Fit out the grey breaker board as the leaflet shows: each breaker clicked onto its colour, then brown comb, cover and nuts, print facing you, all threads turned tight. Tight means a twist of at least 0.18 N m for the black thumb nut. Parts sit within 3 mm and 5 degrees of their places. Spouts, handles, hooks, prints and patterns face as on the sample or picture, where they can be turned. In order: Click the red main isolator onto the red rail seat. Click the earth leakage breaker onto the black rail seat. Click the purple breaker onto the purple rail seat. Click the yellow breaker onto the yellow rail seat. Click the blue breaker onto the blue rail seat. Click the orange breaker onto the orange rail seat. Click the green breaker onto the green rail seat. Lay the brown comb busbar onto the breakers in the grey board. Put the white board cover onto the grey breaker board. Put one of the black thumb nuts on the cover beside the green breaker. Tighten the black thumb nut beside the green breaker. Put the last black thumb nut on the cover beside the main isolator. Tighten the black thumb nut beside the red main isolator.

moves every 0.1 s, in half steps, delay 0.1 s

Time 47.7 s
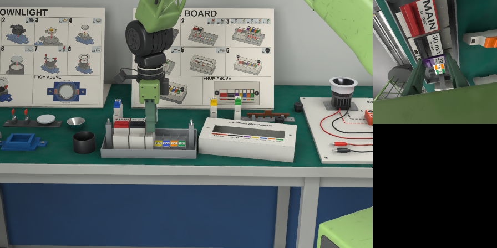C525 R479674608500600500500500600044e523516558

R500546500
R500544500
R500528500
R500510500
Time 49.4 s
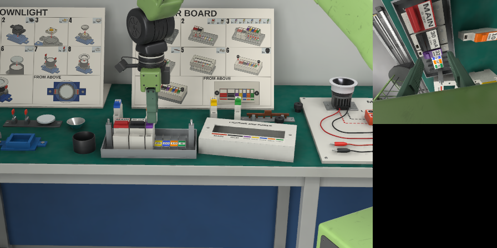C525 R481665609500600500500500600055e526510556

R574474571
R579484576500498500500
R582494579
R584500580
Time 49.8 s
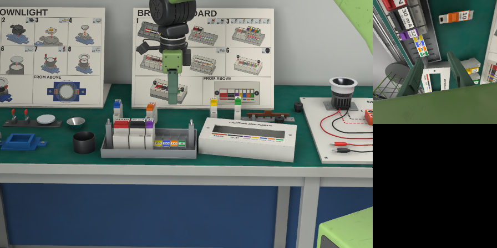C525 R495659623500600500499500600055e538507562

R582508579
R578512577500498500500
R567518566
R553522551
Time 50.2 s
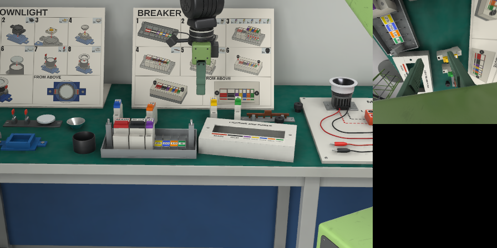C525 R513660640500600499498501600055e550511572

R532528530
R516530515
R504522507
R501512501
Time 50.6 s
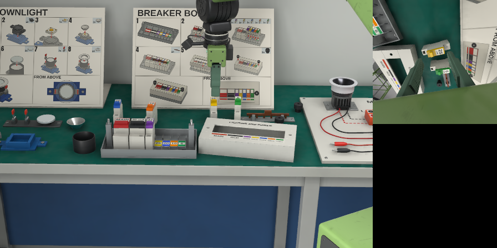C525 R521666648499600499498501600055e555516579

hold
hold
hold
R500514500
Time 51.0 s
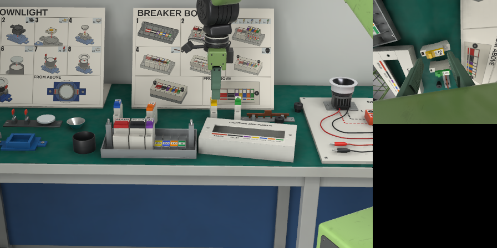C525 R521667648500600500498500600055e554517579

R500526500501500499500
R500536500
R499534501
R499526501
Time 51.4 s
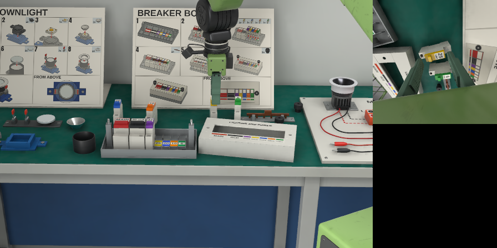C525 R521672648500600500498500600055e553520581

R500518500
hold
hold
R500500500
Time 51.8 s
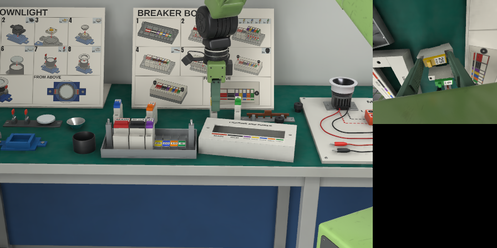C525 R521676648500600500498500600055e553523582

hold
R500500500500500500478
hold
hold
hold
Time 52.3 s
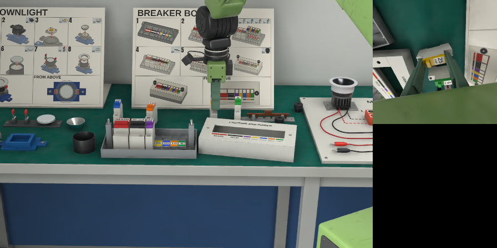C525 R521676648500600500498500600045e553523582

hold
hold
R500498500
R500484500
